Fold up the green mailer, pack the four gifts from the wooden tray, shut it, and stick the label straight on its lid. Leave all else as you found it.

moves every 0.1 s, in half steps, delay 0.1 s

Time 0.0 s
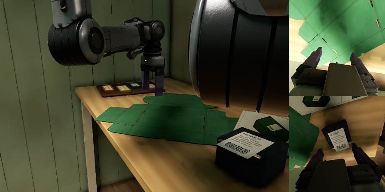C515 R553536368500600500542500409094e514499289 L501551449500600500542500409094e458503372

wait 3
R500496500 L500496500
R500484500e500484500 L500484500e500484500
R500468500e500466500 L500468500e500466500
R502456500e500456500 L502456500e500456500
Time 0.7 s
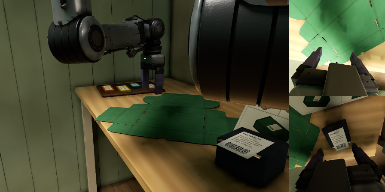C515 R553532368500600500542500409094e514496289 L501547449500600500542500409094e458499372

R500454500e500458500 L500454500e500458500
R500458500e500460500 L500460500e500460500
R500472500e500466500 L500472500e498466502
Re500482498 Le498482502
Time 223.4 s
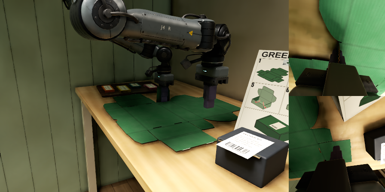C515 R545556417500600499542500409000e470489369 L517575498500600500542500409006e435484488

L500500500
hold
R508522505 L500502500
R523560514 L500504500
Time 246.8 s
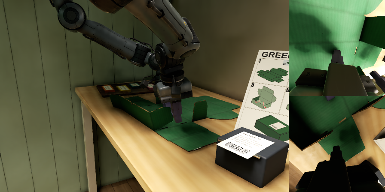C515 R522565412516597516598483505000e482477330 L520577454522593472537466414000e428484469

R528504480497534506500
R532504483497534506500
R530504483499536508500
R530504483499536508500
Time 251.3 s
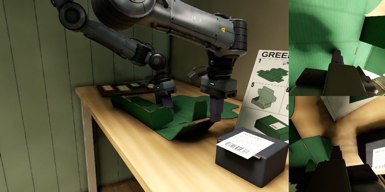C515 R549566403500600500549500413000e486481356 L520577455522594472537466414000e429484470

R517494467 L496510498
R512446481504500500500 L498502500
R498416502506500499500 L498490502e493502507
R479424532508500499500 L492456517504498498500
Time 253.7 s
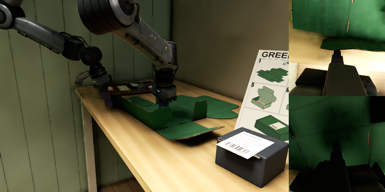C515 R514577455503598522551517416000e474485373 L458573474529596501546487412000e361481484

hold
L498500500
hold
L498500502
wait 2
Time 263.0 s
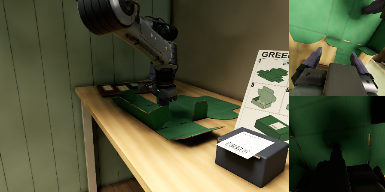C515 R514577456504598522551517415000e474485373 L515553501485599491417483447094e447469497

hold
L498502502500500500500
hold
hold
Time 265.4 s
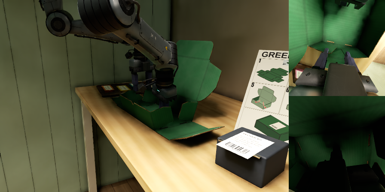C515 R514577456504598521551517416000e474485373 L493558486503600503413504451053e410488488

L503524484
L499524494495502506500
hold
hold
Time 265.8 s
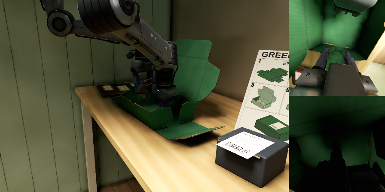C515 R514577456504598521551517416000e474485373 L494558483503600502413503451053e411488488

L492510503490500517509
L488498501483500529518
L482500496484502527500
L474504494488508521522
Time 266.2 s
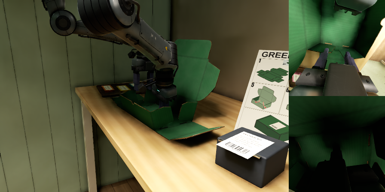C515 R514577456503598521551517416000e474485373 L493556484492600495413490451055e419487477

L472508499495516514500e510496477
L478510502497522508500e495500491
L482514502497516506500
hold
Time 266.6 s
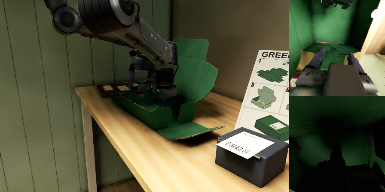C515 R514577456504598521551517415000e474485373 L489556484484599494409483462076e419487473

hold
hold
L496512502503502494497
L496516500505502484487
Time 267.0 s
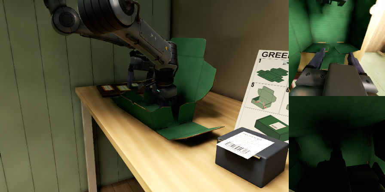C515 R514577456504598522551517416000e474485373 L489557484487599495408486463076e418487475

L496518500503500490500
L500516498500496500476
L504514496498492504500
L502514496498490504490
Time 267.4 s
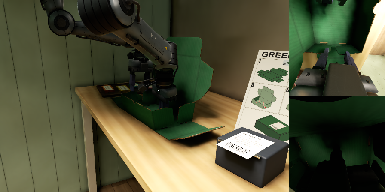C515 R514577456504598522551517416000e474485373 L489559484491600497408491461051e414488480

L502516496498488502500
L500514496500488500500
hold
hold
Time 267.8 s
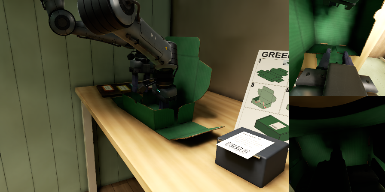C515 R514577456504598522551517416000e474485373 L490559483492600496411491455041e414488480

hold
R498504500
R500490500
R500452502
R502416502e488506479
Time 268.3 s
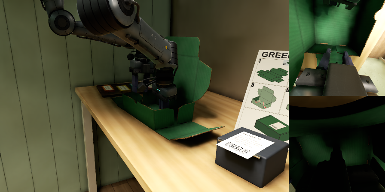C515 R514572456504598522551517416000e473486371 L490559483492600496411491455041e414488480

R505402494500500496500 L498512500
R511404485501502492500
R524428460499502490500
R540454433499502488500
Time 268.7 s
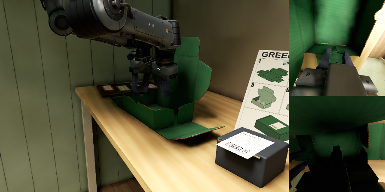C515 R516553452509597522551515415000e469488365 L490559483492600496411491455041e415488480

R548480416501502486500
R548500410501502486500
R547510408501502486500
R543516407501502486500e514480409
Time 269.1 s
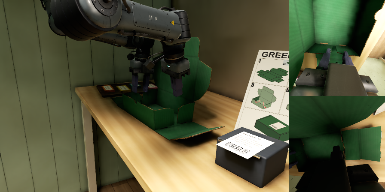C515 R526551433519595523551510414000e469487348 L490559483492600496411491455041e415488480

R539518407499502486500
R537520407499502486500
R537520407501502486500
R537522407501502486500
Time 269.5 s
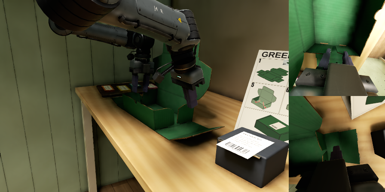C515 R535556413530593522550505414000e471481330 L490559483492600496411491455041e415488480

R536526409501502486500
R534534417501502486500
R524558440501502488500
R513576465501502492500
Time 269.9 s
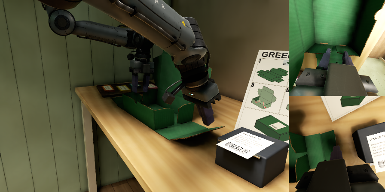C515 R542564395539589523549501413000e470476319 L490559483492600496411491455041e415488480

R503552486501502494500
R500516498
R500502500500500500500
hold
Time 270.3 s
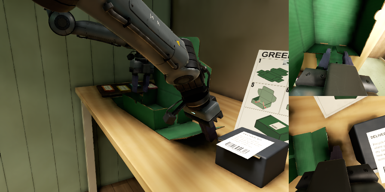C515 R542571393541588523549500413000e470477321 L490559483492600496411491455041e415488480

hold
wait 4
R502500500
hold
hold
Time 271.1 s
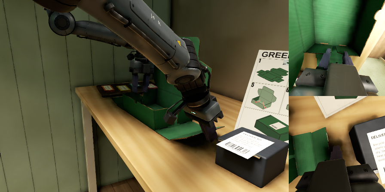C515 R543571394541588523549500413000e470477321 L490559483492600496411491455041e415488480

hold
R495498506
R493498511
R491500513
R491496513
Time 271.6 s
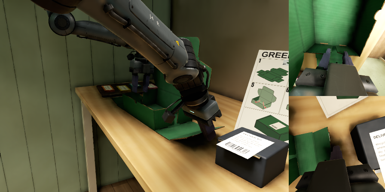C515 R541571396541588523549500413000e469477322 L490559483492600496411491455041e415488480

R491484515
R493470515500500500517
R493462515e503494488
R493460515500500500534e505492488
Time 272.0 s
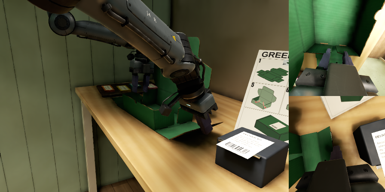C515 R539565399541588523549500413000e469477320 L490559483492600496411491455041e415488480

R490456521
R483454531500500500540
R478456538500500500540
R476460546502500500540
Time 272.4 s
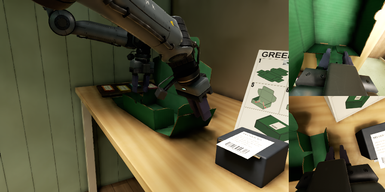C515 R536555404541588522549499413035e469477320 L490559483492600496411491455041e415488480

R474464548502500500533
R473466550
R468474559
R464484567
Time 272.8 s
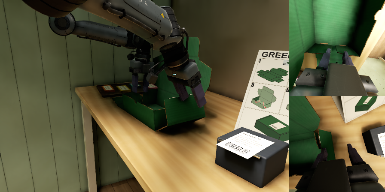C515 R530548416541588523549500413067e468479324 L490559483492600496411491454041e415488480

R461498571
R462508569
R466512561
R472516548e523506536
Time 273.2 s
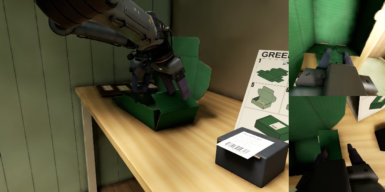C515 R522548431541588523549500413067e471482333 L490559483492600496411491455041e415488480

R481534532
R490548517
R495534506
R498512500
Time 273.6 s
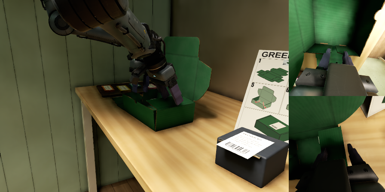C515 R519556436541588523549500413068e473483339 L490559483492600496411491455041e415488480

hold
hold
R500522496498500500494
R502542496
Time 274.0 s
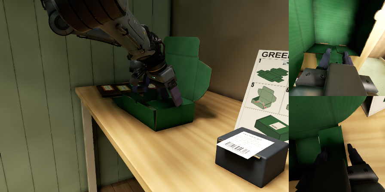C515 R519558435541588523549500413068e473483339 L490559483492600496411491455041e415488480

R502550498
R500550498
R500552498
R500548498500500500482
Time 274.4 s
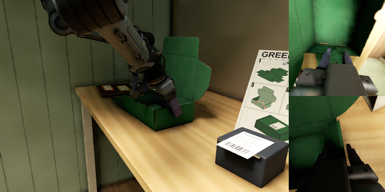C515 R519568435541588523549500413062e473484343 L490560483492600496411491455041e415488480

R505532492496500498500
R507514485492502497478
R510506483492504497500
R507502487494504495490
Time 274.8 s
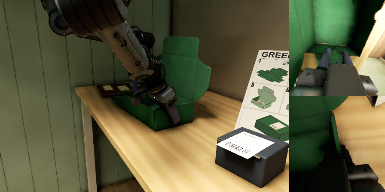C515 R520573433542588520548497412028e473485344 L490559483491600496411490455041e415488480

R509502485491506493490
R509502485489508493490
R507502489490506495490 L496512500
R503502494494504497492
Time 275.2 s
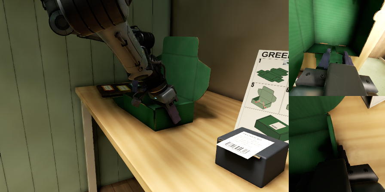C515 R521572431545588516546493411016e473485345 L490560483492600496411491455041e415488480

R503502494494504497492
R503502494494504497492
hold
hold
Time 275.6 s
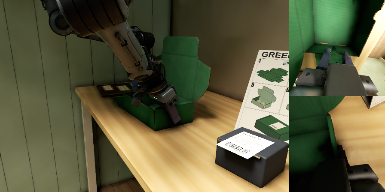C515 R521572432544588517546494412015e473485344 L490560483492600496411491455041e415488480

R505504492492504497507
hold
R505512492
R505518492
R505526492490506495500
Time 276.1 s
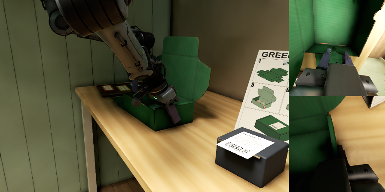C515 R521572432544588518547494412015e473485345 L490560483492600496411491455041e415488480

R503532494494504495507
R503536494
R503536494496504498507
R503534494
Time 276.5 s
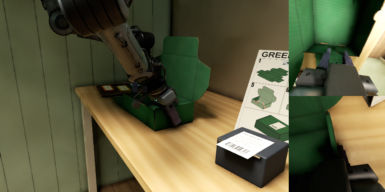C515 R521575431544588515546493411017e473485346 L490560483492600496411491455041e415488480

hold
R503530494497502494507
hold
hold
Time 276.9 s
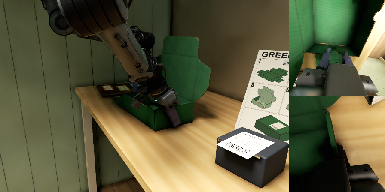C515 R521575431543589515545493411017e473485347 L490560483492600496411491455041e415488480

hold
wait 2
R502526496501502494490 L486482519498496500500
R502520498504500496500 L476458538498492498500
R502516498504498496500 L476466542501482494500
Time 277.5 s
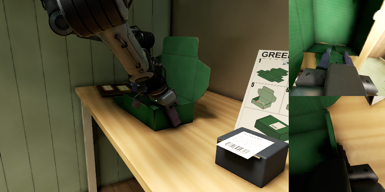C515 R521575431542589516545495411015e472485346 L489557486492600495412491453042e414488475

R502510498504496496500 L481486536501470490500
R502506498506496497500 L483496535499466488500
R502502498506498497500e509494489 L485502533499466488460
R502502498504498496500 L485504531499466488460
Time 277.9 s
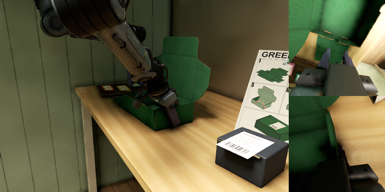C515 R521575432540589521547500412013e472485344 L484553494501600494424497435042e406490475

R502502498 L485506533499466488460
L485508533499466488460
L485510533499466488500
L485512531499466488500
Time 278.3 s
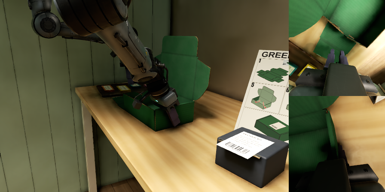C515 R521575432540589522547500412013e473485343 L481555502512599495444502417004e395490478

L485512531499466488500
L485514529499466488500
L485516531499466488500
L483518531499466488500
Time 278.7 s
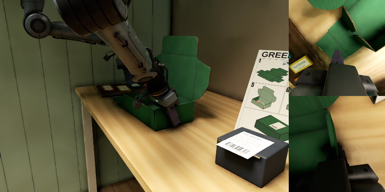C515 R521575432540589522547500412013e473485343 L478557508522598498468505406000e386489481

L483516531499464488500
L485516531499466488500
L485516531499466486500
L485518531499466486500
